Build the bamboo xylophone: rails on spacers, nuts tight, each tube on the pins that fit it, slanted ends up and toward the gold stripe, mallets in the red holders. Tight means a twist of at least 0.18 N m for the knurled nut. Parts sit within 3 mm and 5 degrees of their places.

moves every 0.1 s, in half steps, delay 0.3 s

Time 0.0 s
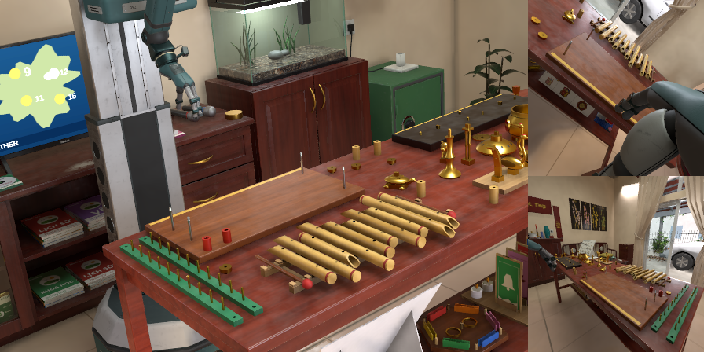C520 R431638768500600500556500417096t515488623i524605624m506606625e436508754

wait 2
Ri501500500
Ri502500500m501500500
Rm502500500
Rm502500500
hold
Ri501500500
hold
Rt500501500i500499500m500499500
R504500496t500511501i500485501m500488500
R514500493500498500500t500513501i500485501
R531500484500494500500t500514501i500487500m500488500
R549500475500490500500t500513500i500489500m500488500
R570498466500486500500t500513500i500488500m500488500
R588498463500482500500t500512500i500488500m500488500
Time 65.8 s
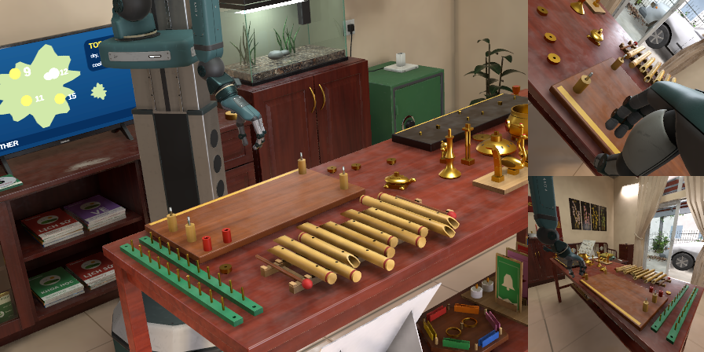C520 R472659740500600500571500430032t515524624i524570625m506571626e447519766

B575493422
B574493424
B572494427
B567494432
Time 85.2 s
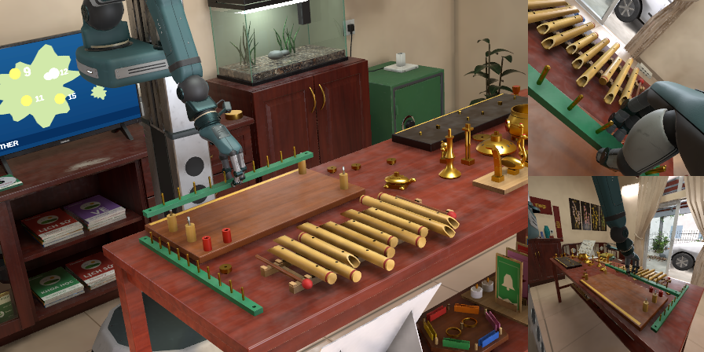C520 R473656673501600501557501418017t515530624i524562625m506562626e431526728

B480499498
hold
hold
hold
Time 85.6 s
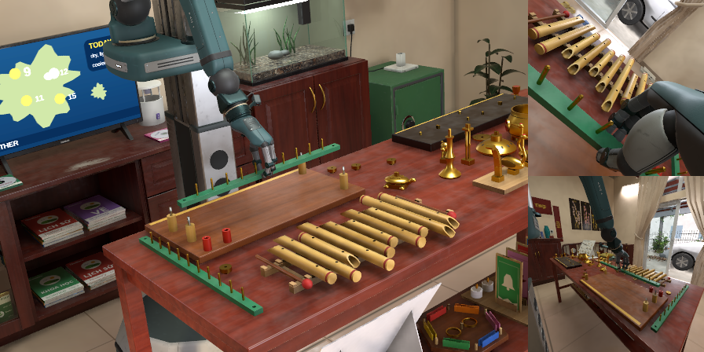C520 R487656681501600501557501418017t515530624i524562625m506562626e443526735

hold
hold
hold
hold
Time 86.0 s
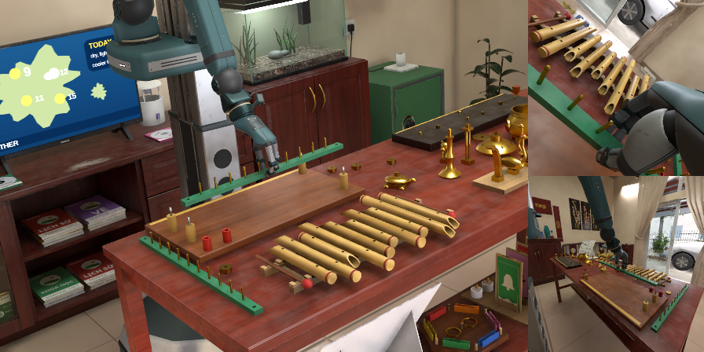C520 R487656681501600501557500418017t515530624i524562625m506562626e443526735

R500500494 B500500500
R503502488502502500500
R503506480502506498500
R502508472502508498500
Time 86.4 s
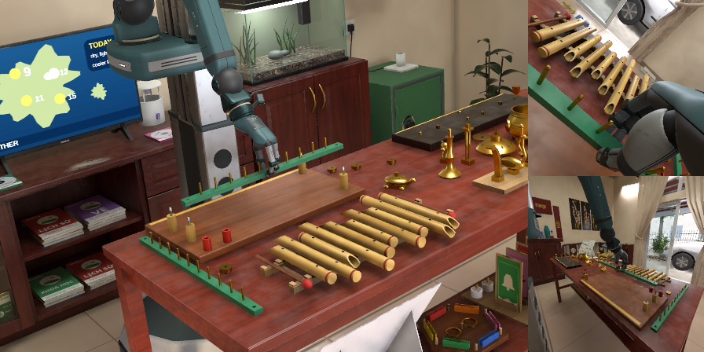C520 R487656681501600501557500418017t515530624i524562625m506562626e443526735

R501510478502506498500
R501510488
hold
hold
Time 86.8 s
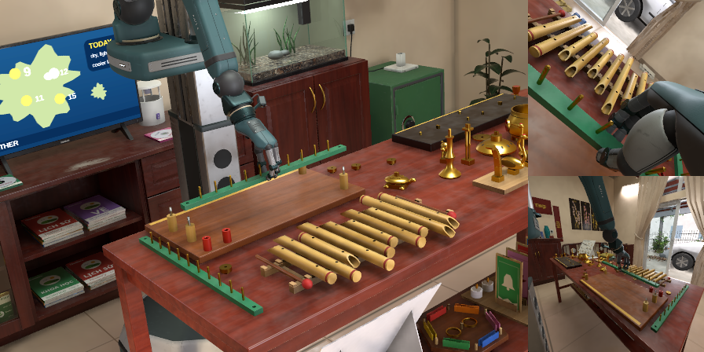C520 R488658677502600503554502416017t515530624i524562625m506562626e443529733

hold
R500500500502500500500
R500502500
R500504500504500502500
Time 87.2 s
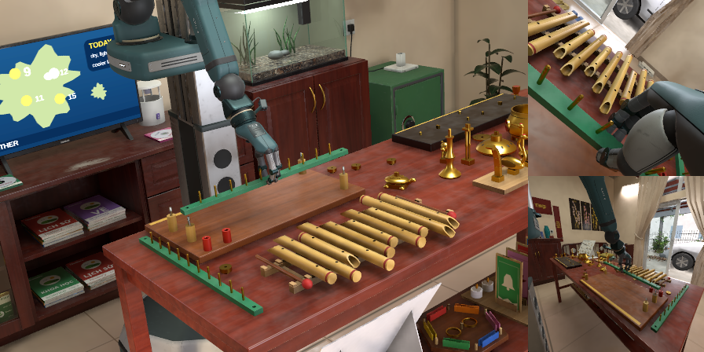C520 R488659676502600503553501415017t515530624i524562625m506562626e443530733

R500506498506502502500
R502504498506502502500
R500504500
R500500500
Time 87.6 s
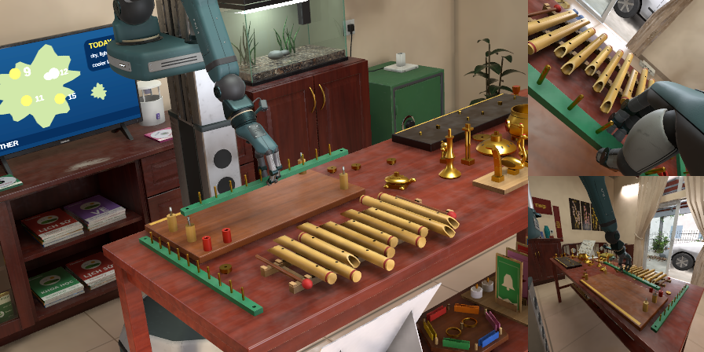C520 R488660676501600505553504415017t515530624i524562625m506562626e443531733

hold
hold
hold
R500502500
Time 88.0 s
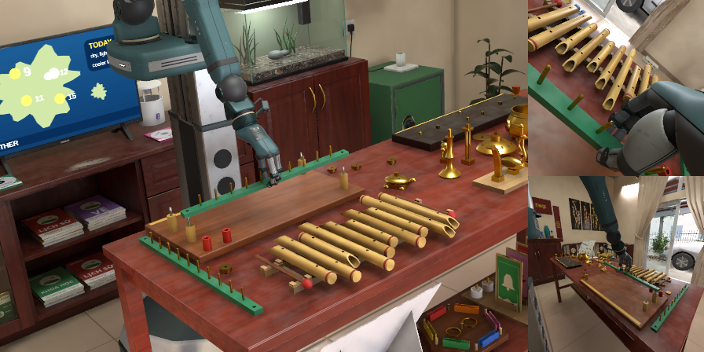C520 R488661676500600507552506415017t515530624i524562625m506562626e443532732

R500506500t503520493m499490495
R500510500
R500510500
R500510502
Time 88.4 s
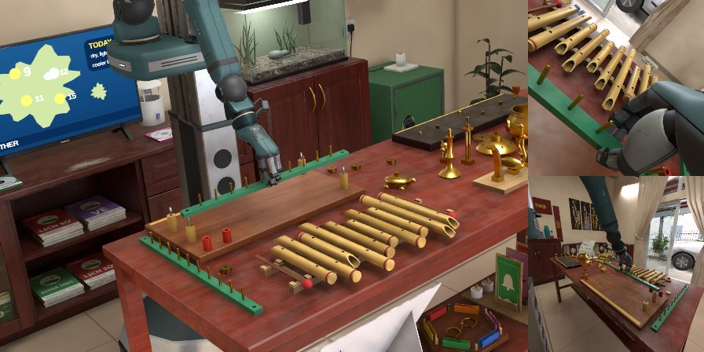C520 R488661676500600507552506415017t515530624i524562625m506562626e444532732

R500510502
R500512500
R500512500
R500512500
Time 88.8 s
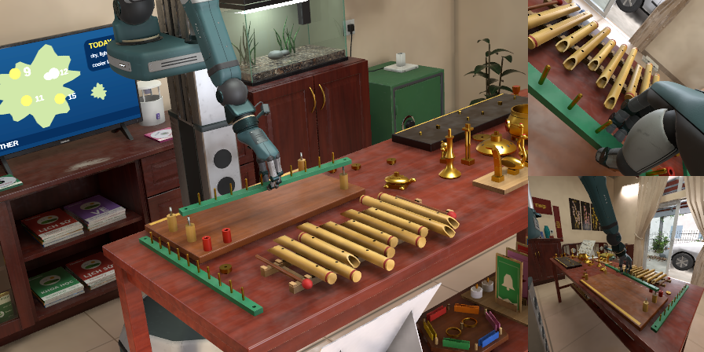C520 R488663676500600507552506415016t516530624i524562625m506561625e444534732

R500498500
R500498502
R500500500
hold
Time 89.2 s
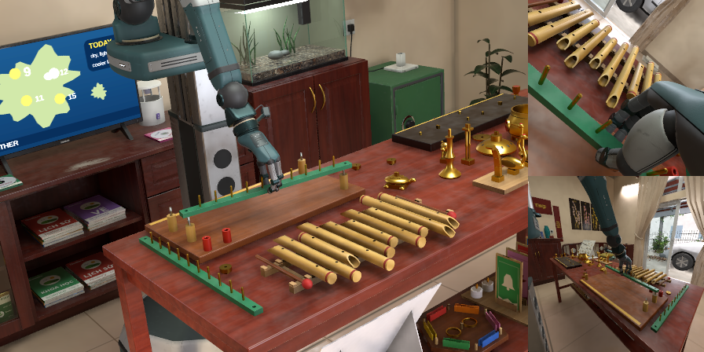C520 R488665675500600507552506415016t516530624i524561625m506561625e444535731

hold
hold
hold
R500496502
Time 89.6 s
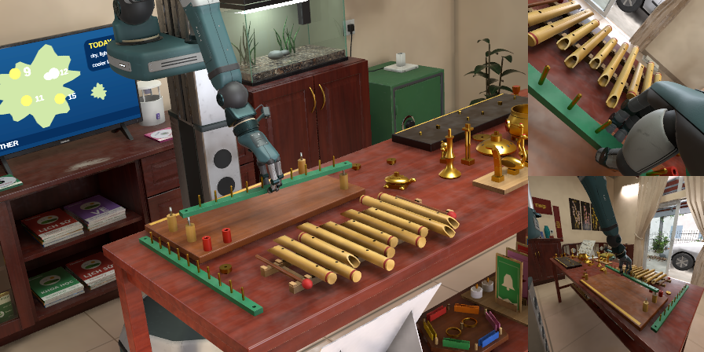C520 R488665675500600507552506415016t516530624i524562625m506561625e444535731

R500492502t501521493m500492497
R500490500
R500492500
R500494500
hold
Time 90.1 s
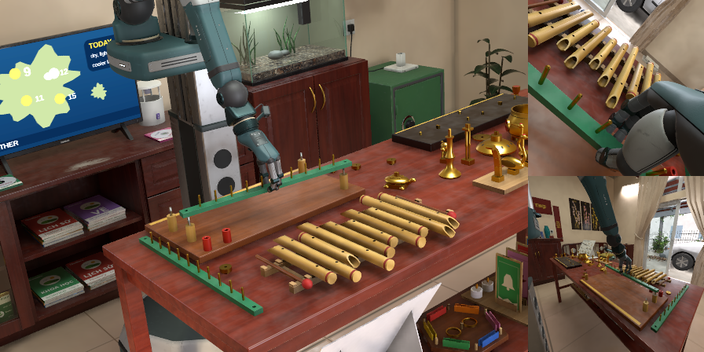C520 R488664676500600507552506415017t516530624i524562625m506561625e444535732

hold
hold
R500494502
R500490502
R500490500
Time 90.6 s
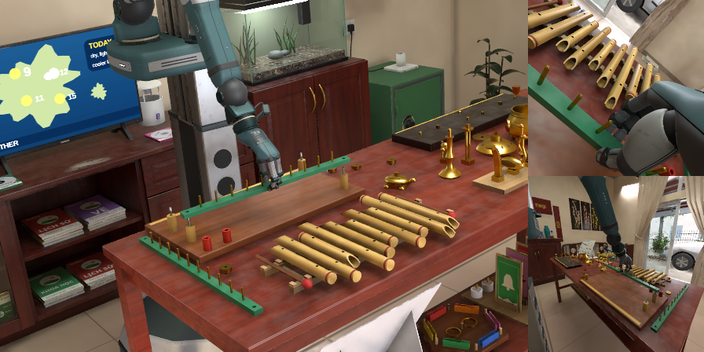C520 R488663676500600507552506415017t515530624i524562625m506562625e444534732

hold
hold
hold
hold
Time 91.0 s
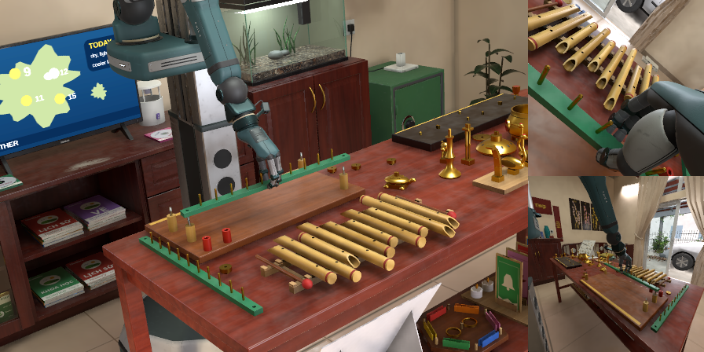C520 R488662676500600507552506415017t515530624i524562625m506562625e444533732

R498498502498498500500
R498498502496498500500
R498498502496498498500
R500500502496498498500
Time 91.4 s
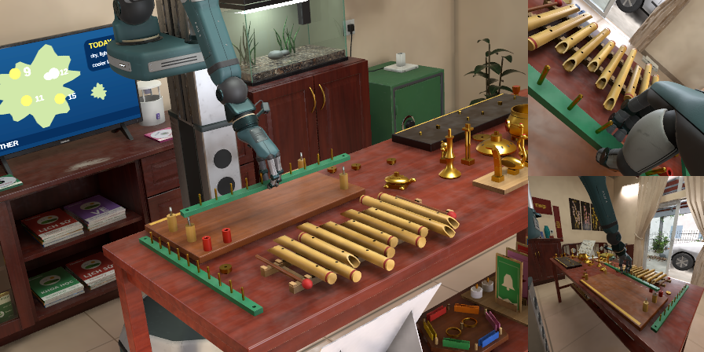C520 R488662676500600507553506415017t515530624i524562625m506562625e444533732

R500500502
hold
hold
hold
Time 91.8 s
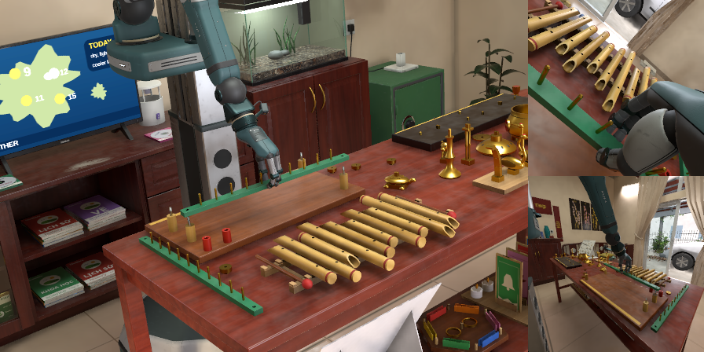C520 R488662676501600504554503416017t515530624i524562625m506562625e444532732

R500498500
R500496500500502498500
hold
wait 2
R500502502
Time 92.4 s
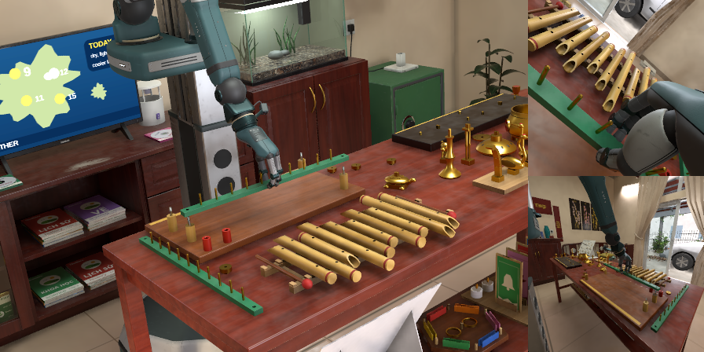C520 R488662676502600504553502415017t515530624i524562625m506562625e444532732

R500506502
R500510502
R500510502
R500510502
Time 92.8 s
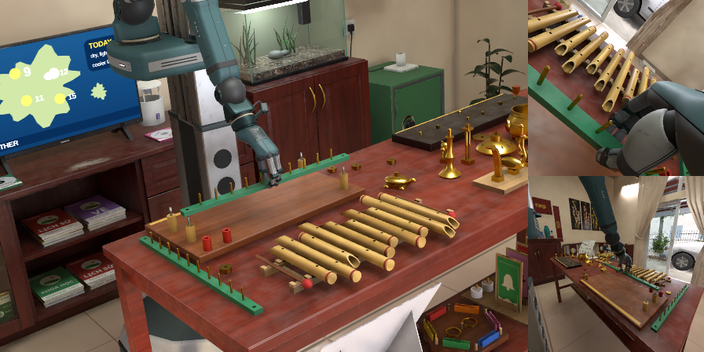C520 R488662676502600504553502415017t515530624i524562625m506562625e444533732

R500510500
R500510500
R500512500
R500512500
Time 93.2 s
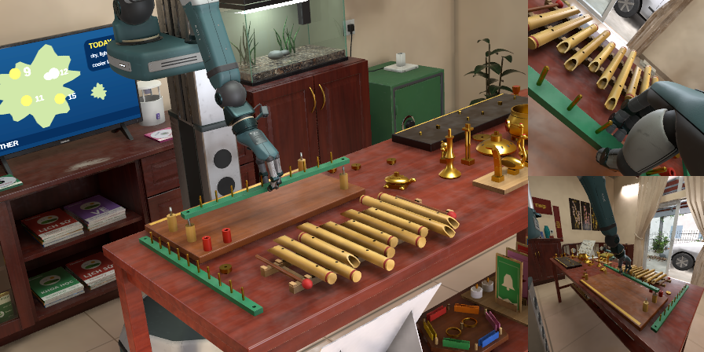C520 R488664676502600504553502415017t515530624i524562625m506562625e444534732

R500510500
R500510502
R500510502
R500512502
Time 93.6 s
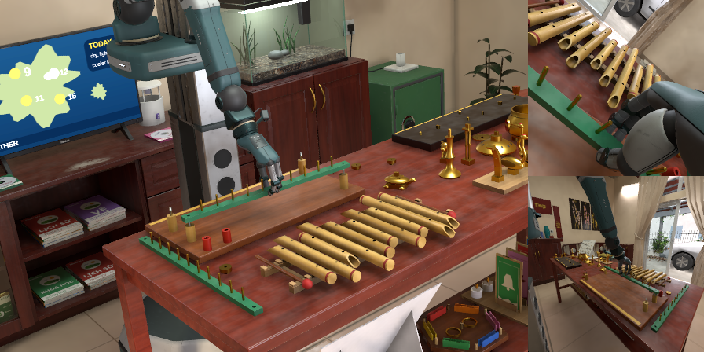C520 R488667676502600504553502415017t515530624i524562625m506562625e445536731

R500510500
R500508500
hold
R500500502
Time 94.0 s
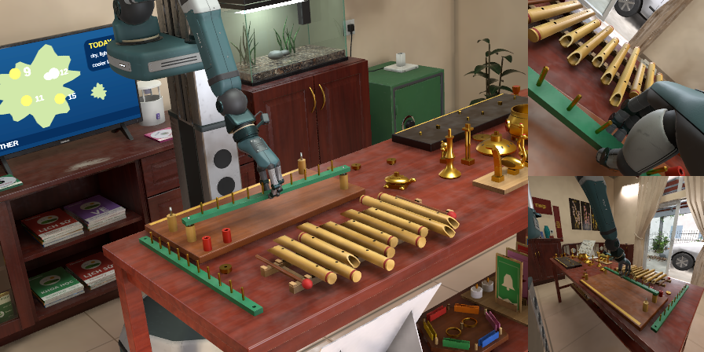C520 R488669676502600504553502415017t515530624i524562625m506562625e445539730

R500500502
hold
hold
Rt501510497i499495498m500495498
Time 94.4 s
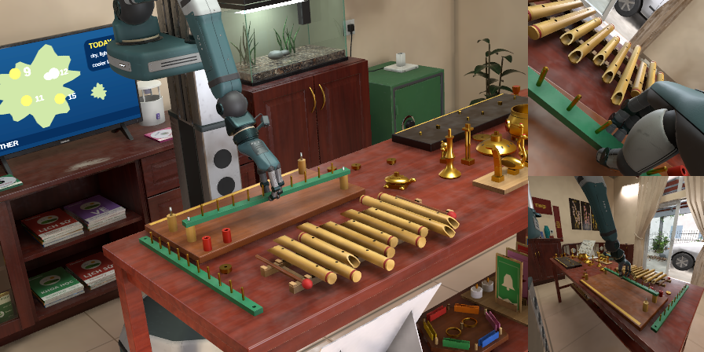C520 R488670676502600504553502415017t515530624i524562625m506562625e445539730

Rt500499500i500499500m500499500
Rt500498500i500502500m500502500
Rt500496500i500504500m500504500
Rt500492500i500510500m500510500
R500500500i500510500m500509500
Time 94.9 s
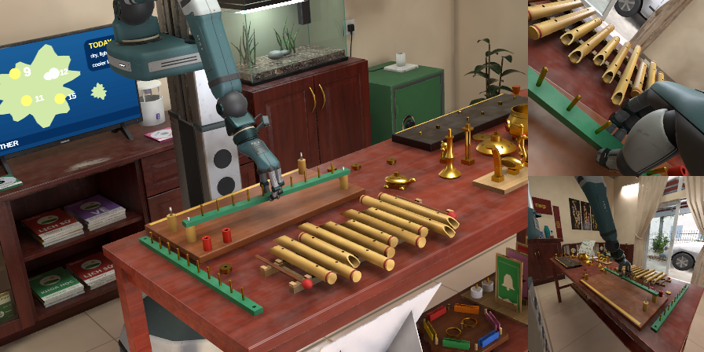C520 R488670676502600504553502415020t515528624i524563626m506563625e445539730

Rt500496500i500506500m500506500
hold
hold
hold
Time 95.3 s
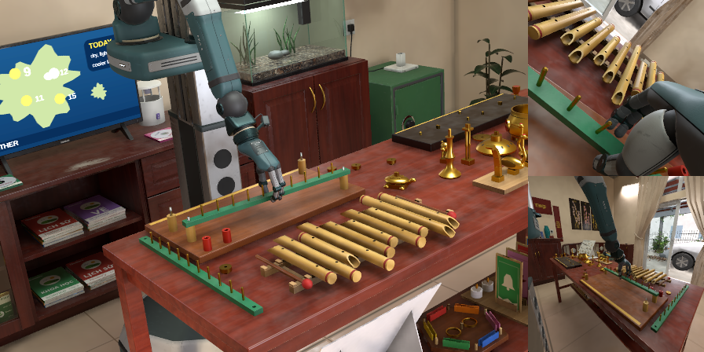C520 R488670676502600504553502415036t515521624i524572626m506572625e445539730

hold
R500490500
R500476500
R500454500
R494438502
R468434506500504500500
R437442510500508500500
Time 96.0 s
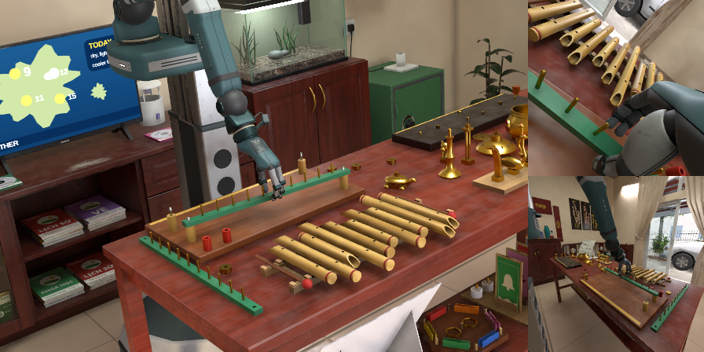C520 R488667676502600504553502415037t515521624i524573626m506573625e444535731

R411466517502512500500
R397488522502516500500
R390500526502516500500
R392500530500516500500
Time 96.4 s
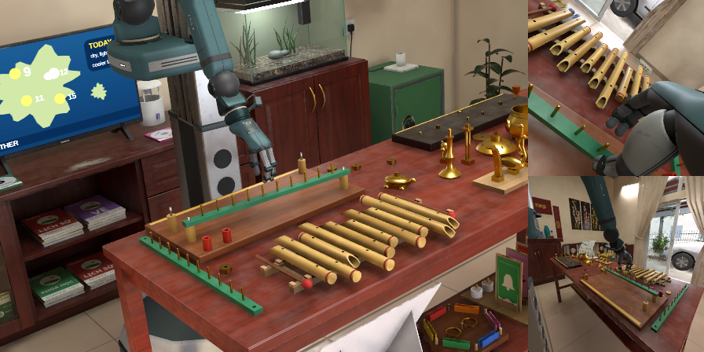C520 R480655677502600503550502413037t515521624i524573626m506573625e438523734

R406500531500514500500
R424500526500512500500
R445502519502508502500
R465500512502506502500
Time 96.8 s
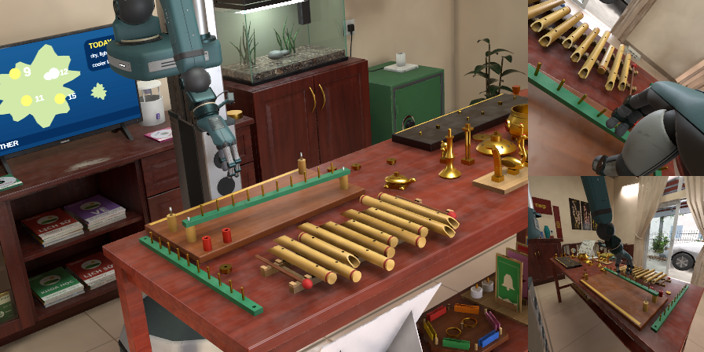C520 R461654682503600503540502408037t515521624i524573626m506573625e431519733

R482500505
hold
R498500500500500500500
hold
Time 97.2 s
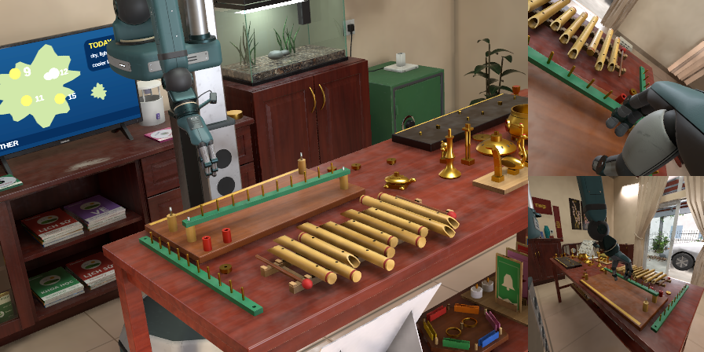C520 R449654687503600504534503406037t515521624i524573626m506573625e425516732

hold
B506500500
B517500500
B530500500
B541500500
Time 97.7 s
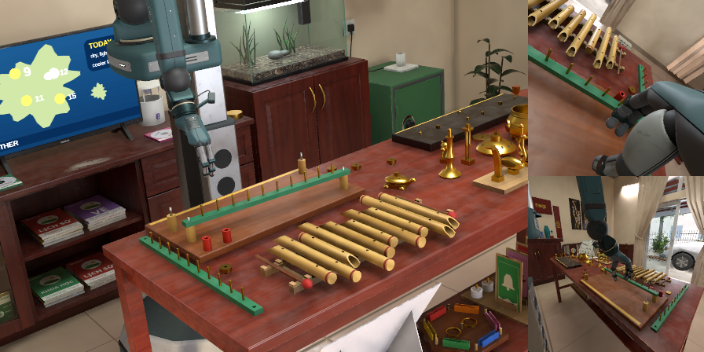C520 R448654687502600504533503406037t515521624i524573626m506573625e425516732

B551500499
B560500499
B565500499
B568500500
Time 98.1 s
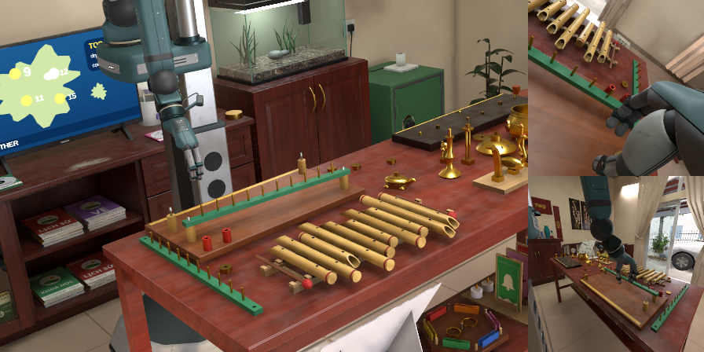C520 R437654680502600504533503406037t515521624i524573626m506573625e411516724

B569500500
B567500500
B563500499
B556500499
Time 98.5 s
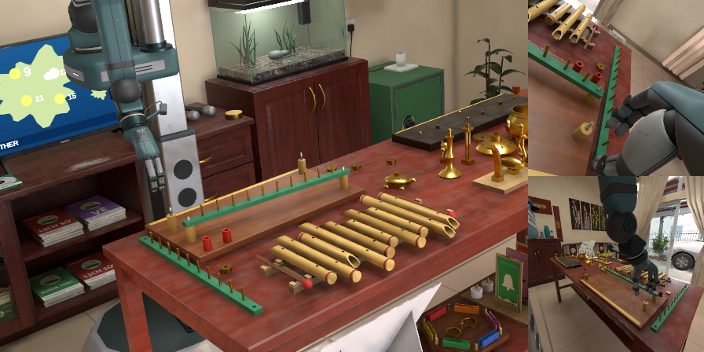C520 R413654667502600504533503406037t515521624i524573626m506573625e387516710

B547500499
B537500500
B526500500
B513500500
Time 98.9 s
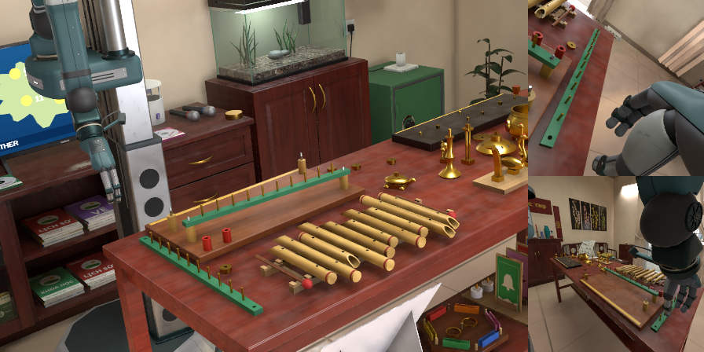C520 R391654655503600504533503406037t515521624i524573626m506573625e366516699

B505500501
B504500505
B509500512
B516500518
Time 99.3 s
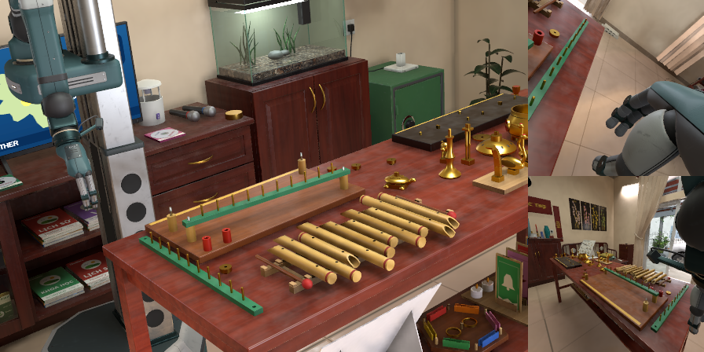C520 R383654650503600504533503406037t515521624i524573626m506573625e360516695

B521500523
R500500500 B525501529
B529501535
R502500502 B535501540
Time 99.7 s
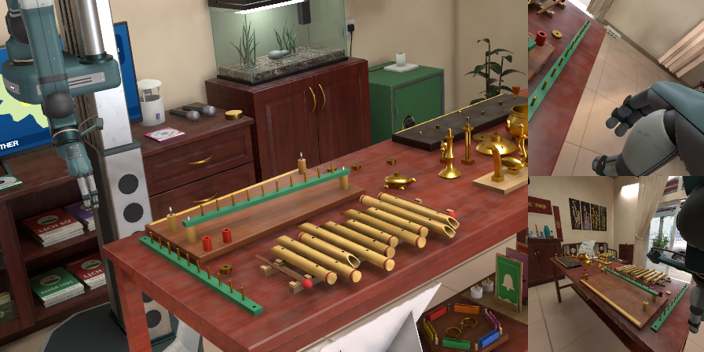C520 R383654649502600504536503407037t515521624i524573626m506573625e358516693

B539501543
B544502550
B547502554
R502500500 B551503558
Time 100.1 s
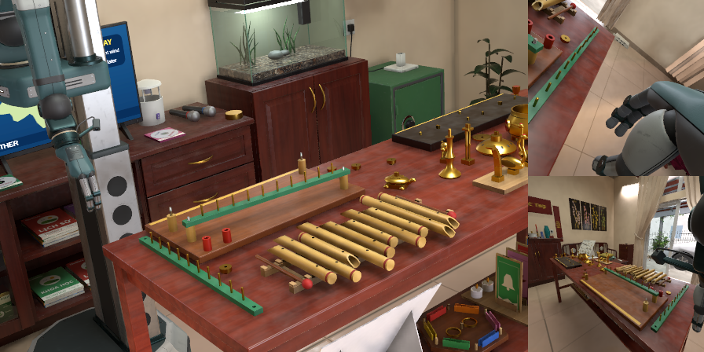C520 R385654647502600504546503411037t515521624i524573626m506573625e355516688

B555503562
B558504566
R500500500 B561504569
B565505573
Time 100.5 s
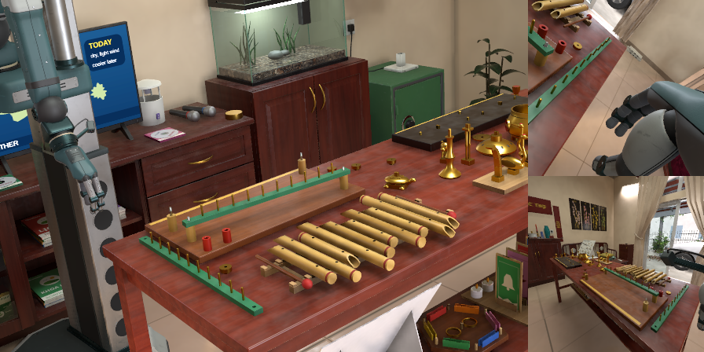C520 R387654644501600504557503418037t515521624i524573626m506573625e352516681

B568505575
B571505579
B572505580
B574506584
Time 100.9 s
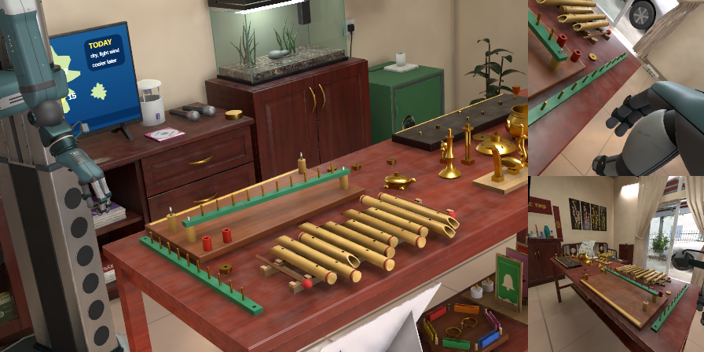C520 R390654640500600504575503433037t515521624i524573626m506573625e348516667

R502500502 B576507587
B577507587
B578507585
B578507586
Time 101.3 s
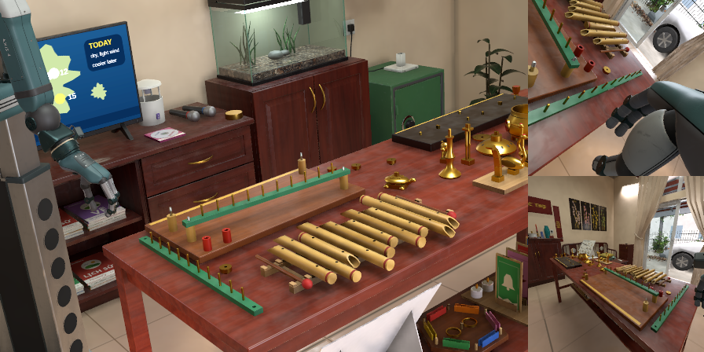C520 R395654637499600504588503453037t515521624i524573626m506573625e348516652

B579507588
B579507588
B579507588
B579507588
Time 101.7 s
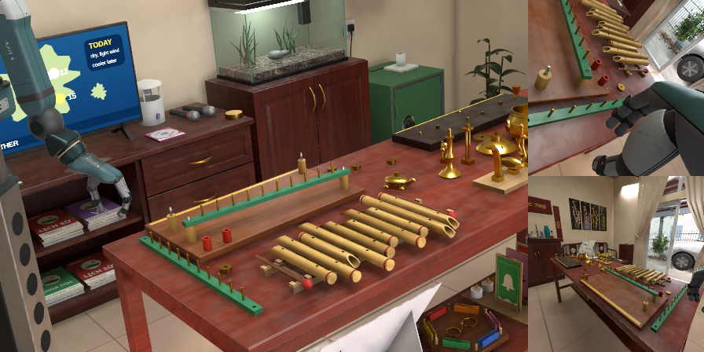C520 R401654634498600504597503477037t515521624i524573626m506573625e351516637

B577507586
B576507585
B575507584
B573506580
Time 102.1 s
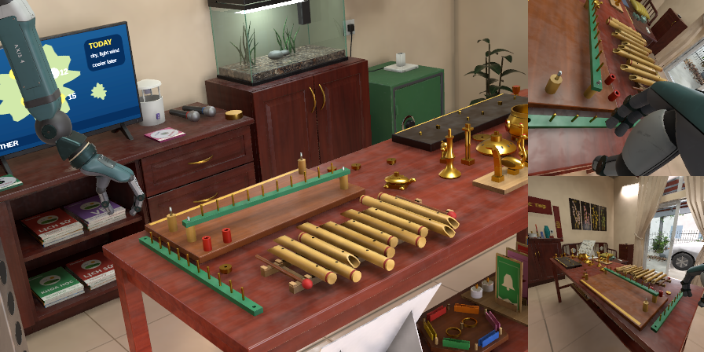C520 R407654633497600504600503503037t515521624i524573626m506573625e359516623

B571506577
B568506574
B565505571
R500500500 B562505566
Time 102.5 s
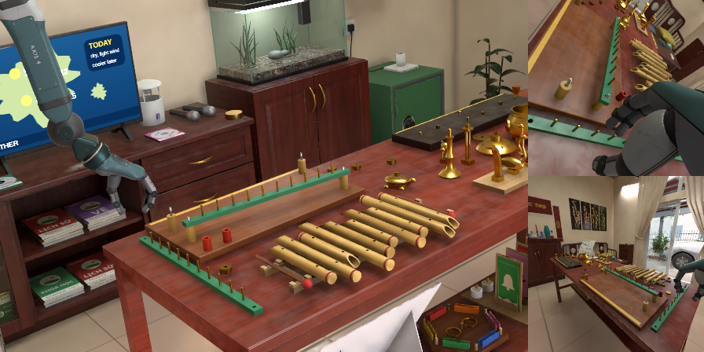C520 R414654634496600503596503527037t515521624i524573626m506573625e369516612

B559504563
B556504559
B552503554
B548503550
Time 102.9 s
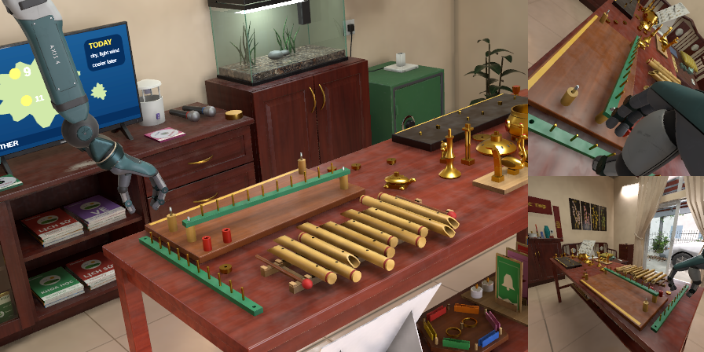C520 R419654636496600502588503547037t515521624i524573626m506573625e379516606

B544502545
B540502540
R500500500 B536502535
R500500500 B531501530
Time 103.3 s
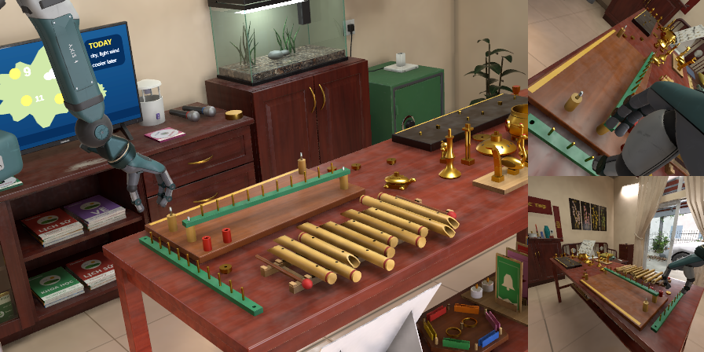C520 R422654638496600501579503562037t515521624i524573626m506573625e388516602

B526501523
B522501519
B517500515
R500500498 B512500510
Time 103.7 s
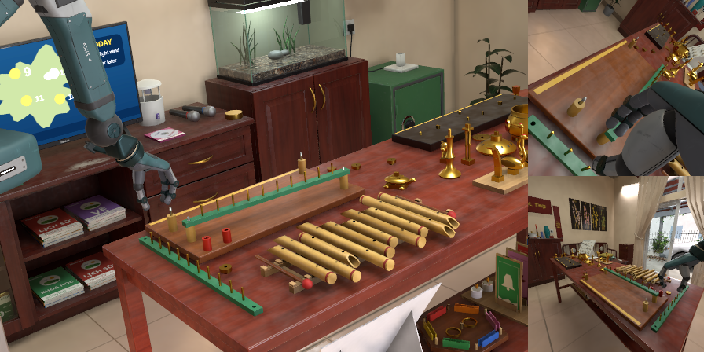C520 R425654640495600501572503569037t515521624i524573626m506573625e393516600

B507500506
hold
hold
hold
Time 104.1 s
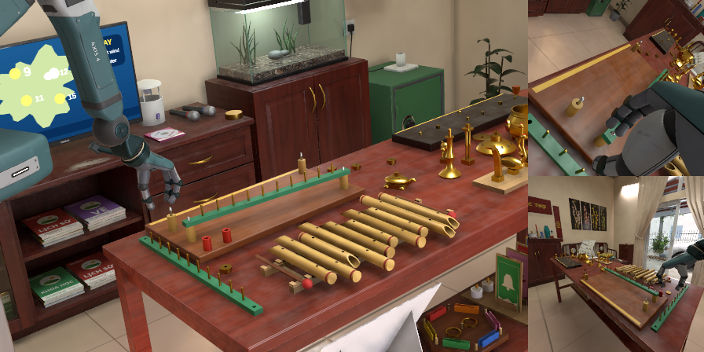C520 R427654640495600500568503573037t515521624i524573626m506573625e398516598

hold
hold
hold
hold
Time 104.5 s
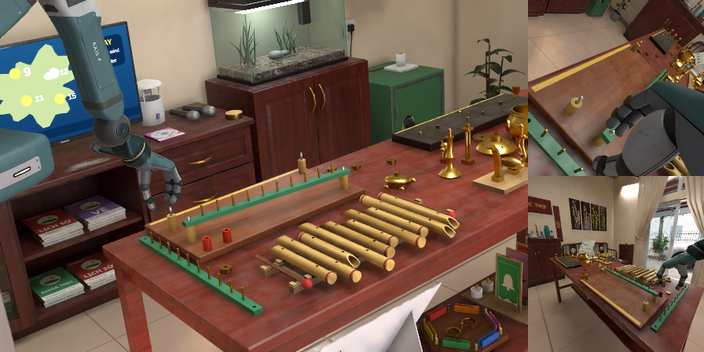C520 R427654640496600500568503573037t515521624i524573626m506573625e398516598

hold
hold
R506500492500502500500t500502500i500498500m500499500
R515500483500504498500t501508499i500495499m500496499
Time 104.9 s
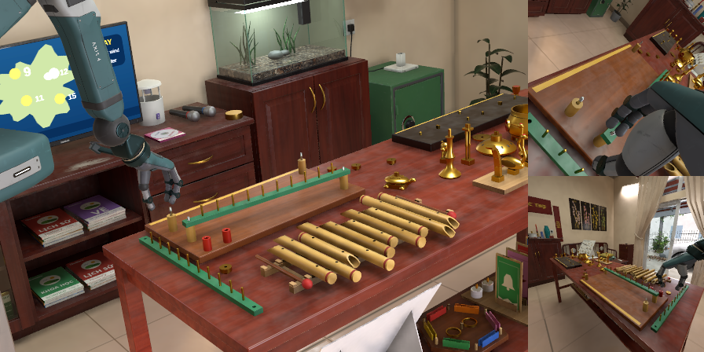C520 R427654640496600500568503573037t515521624i524573626m506573625e398516599

R528502464498506498500t500504499i500497499m500497499
R541502446498510496500t501511498i499494499m500494498
R554504429498514494500t499497501i500501501m500500501
R559510415498516494500i500502501
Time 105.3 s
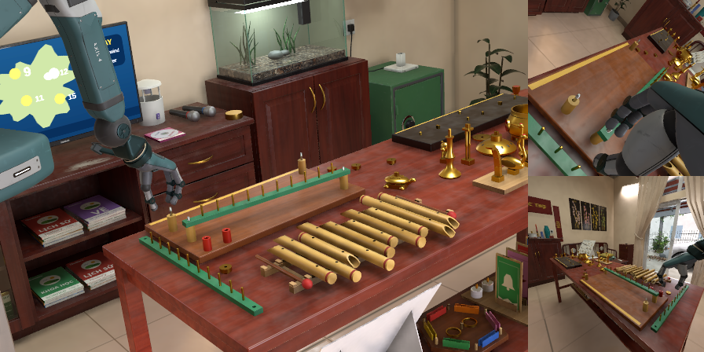C520 R429655638496600500569502572030t516525624i524570625m506571625e398516598

R553532415496514494500
R544554426496512494500m500501500
R529570454498508496500t500499500
R513572477
